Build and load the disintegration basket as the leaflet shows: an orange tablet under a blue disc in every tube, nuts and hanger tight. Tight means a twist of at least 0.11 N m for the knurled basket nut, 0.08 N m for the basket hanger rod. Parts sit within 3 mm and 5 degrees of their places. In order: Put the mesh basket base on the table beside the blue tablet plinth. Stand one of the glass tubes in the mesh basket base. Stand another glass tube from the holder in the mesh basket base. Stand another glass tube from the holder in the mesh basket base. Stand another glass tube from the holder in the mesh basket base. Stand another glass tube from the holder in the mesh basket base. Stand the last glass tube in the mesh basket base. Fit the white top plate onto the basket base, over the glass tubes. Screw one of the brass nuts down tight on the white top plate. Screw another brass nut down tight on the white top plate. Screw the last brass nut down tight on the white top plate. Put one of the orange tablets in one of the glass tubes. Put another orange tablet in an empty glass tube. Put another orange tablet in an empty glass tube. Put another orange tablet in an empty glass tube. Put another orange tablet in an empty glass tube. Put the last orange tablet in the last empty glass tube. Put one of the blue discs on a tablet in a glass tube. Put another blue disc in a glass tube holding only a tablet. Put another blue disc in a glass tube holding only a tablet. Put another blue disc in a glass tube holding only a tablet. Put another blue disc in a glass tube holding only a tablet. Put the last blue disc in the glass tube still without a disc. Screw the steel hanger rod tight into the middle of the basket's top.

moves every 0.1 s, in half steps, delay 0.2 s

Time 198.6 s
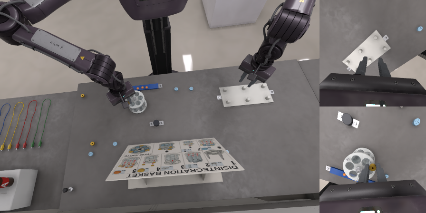C566 R443679329500600500410500456019e381578351 L580665343500600500426500567030e611568404

R498498503500614500500
R501498503500614500500
R501498503500616500500e500510500
R501500503501616498500
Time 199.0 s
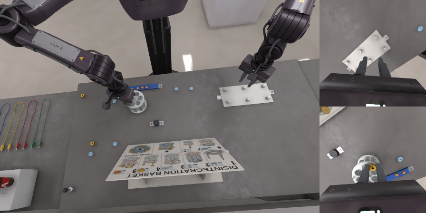C566 R443679329500600500415500552019e379582353 L580665343500600500426500567030e611569404

R501498503501616498500
R499498502500616500500e503510499
R499498502500616500500
R499498502500616500500
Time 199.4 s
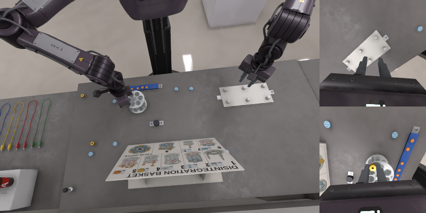C566 R443679329500600500488500599019e379585353 L580665343500600500426500567030e611569404

R499498502500616500500e500506500
R499498502500616500500e507490493
R499498502500616500500
R499498502500612500500
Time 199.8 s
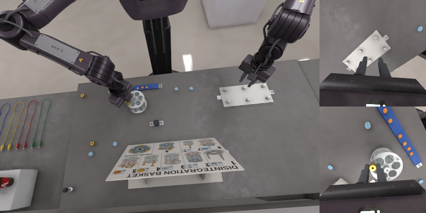C566 R443679329500600500570500572019e379585354 L580665343500600500426500567030e611569404

R499498502500596500500e503508499
R499498502500574500510
R499498502500540500506
R499498502500512500500
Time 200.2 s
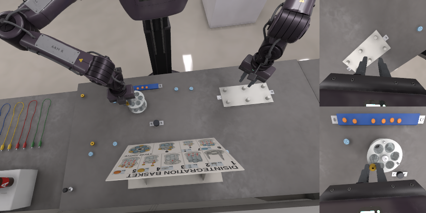C566 R444679329500600500600500508019e379587354 L580665343500600500426500567030e611569404

hold
R498498503500492500500
R498500503500454500500
R499500502500412500500e504486493
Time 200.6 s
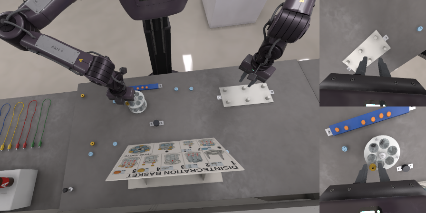C566 R444679329500600500600500491027e379587354 L580665343500600500426500567030e611569404

R499498502500394500500
R499498502500394500500
R501500503500394500500
R499500502500392500500
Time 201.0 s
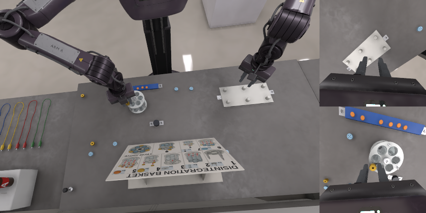C566 R443679329500600500590500544025e379585353 L580665343500600500426500567030e611568404

R499500502500392500500e504484493
R499498502500392500500
R499498502500392500500
R498500503500394500500
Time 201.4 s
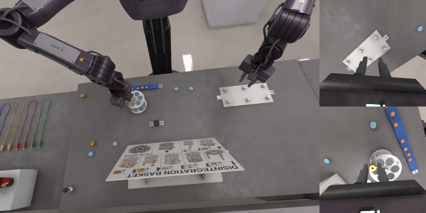C566 R443679329500600500518500598025e380582352 L580665343500600500426500567030e611569404

R499498502498394499500e502486497
R499498502498392499500
R499498502500392500500
R499500502500394500500e509486494
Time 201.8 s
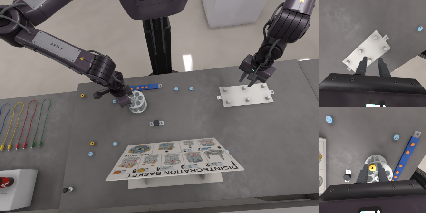C566 R443679329500600500448500585025e380580352 L580666343500600500426500567030e611569404

R499500502500392500500
R499498502500392500500
R499498502500392500500
R499498502498394499500e509480494
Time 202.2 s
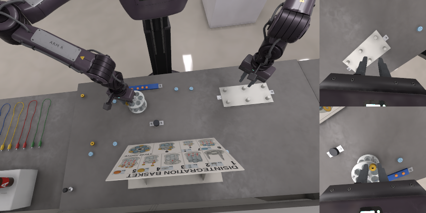C566 R444679329500600500402500519025e381577351 L580665343500600500426500567030e611568404

R498500503500394500500
R499498502500392500500
R499498502500392500500
R499498502500392500500
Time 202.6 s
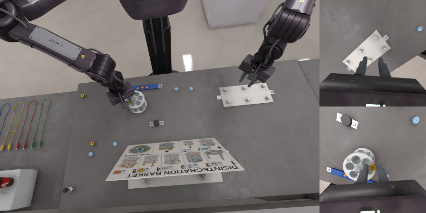C566 R444679329500600500420500440025e382574350 L580665343500600500426500567030e611568404

R498500503500394500500e504502498
R499500502500394500500
R499500502500392500500e501500498
R499498502500394500491e497504501
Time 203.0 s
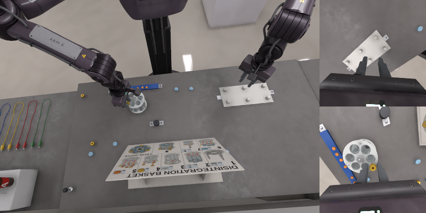C566 R444679329500600500490500400025e383572350 L580666343500600500426500567030e611568404

R498498503500412500500
R499498502500432500500
R500498500500462500500
R499500502
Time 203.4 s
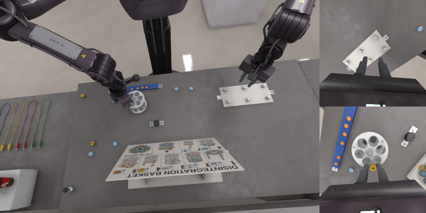C566 R443679329500600500567500426025e383572350 L580666343500600500426500567030e611569404

hold
hold
R499500502500500500495
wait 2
R499500502500546500500
R499500502500592500500
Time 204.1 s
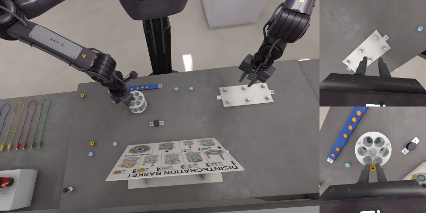C566 R444679329500600500575500433019e383572350 L580665343500600500426500567030e611569404

R499500502500606500500
R498500503498608499500e495512504
R498500503498608499500
R498500503500608500500
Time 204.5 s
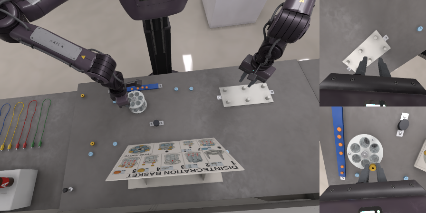C566 R444679329500600500508500400019e382575351 L580666343500600500426500567030e611569404

R499500502501608498500
R499500502501606498500e499514502
R499500502500606500500
R499500502500608500500
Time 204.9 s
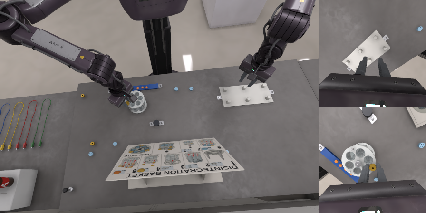C566 R443679329500600500432500427019e381578352 L580665343500600500426500567030e611569404

R499500502500608500500e500510500
R499500502500608500500
R501500503500608500500
R501500503500608500500
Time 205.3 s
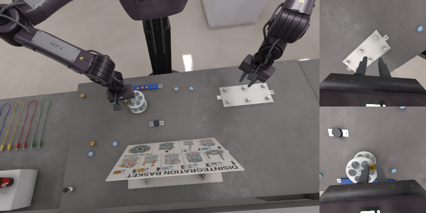C566 R443679329500600500400500502019e380581352 L580666343500600500426500567030e611569404

R499500502500608500500e503510499
R499500502500608500500
R499500502500608500500
R499500502500606500500
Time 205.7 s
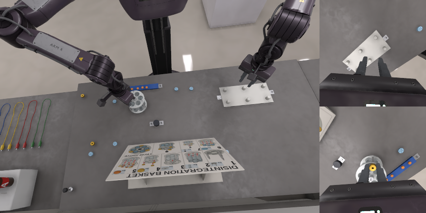C566 R443679329500600500434500575019e379584353 L580665343500600500426500567030e611569404

R499500502500606500500e503510499
R499500502500608500500
R500500500500608500500e504506498
R500500500500608500500e504488493
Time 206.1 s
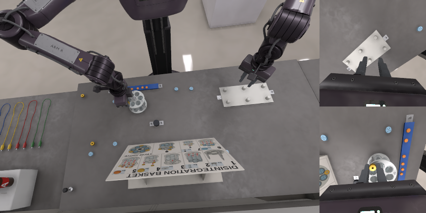C566 R443679329500600500511500599019e378586354 L580665343500600500426500567030e611569404

R499500502500608500500
R499500502500608500500
R499500502500608500500
R499500502500604500500e500506500
